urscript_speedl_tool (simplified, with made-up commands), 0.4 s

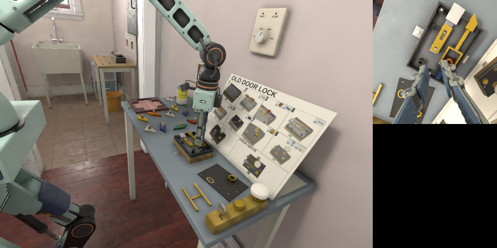R 80 349 578, 0 100 0, 29 0 96, 24. Base. Camera 429, 4 46 89, 100 -9 0

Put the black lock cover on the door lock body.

speedl(in_tool([-0.110, -0.075, 0.007, 0.01, 0.00, -1.62]), a=5)
rq_move(210)
set_base([0.000, 0.000, 0.000])
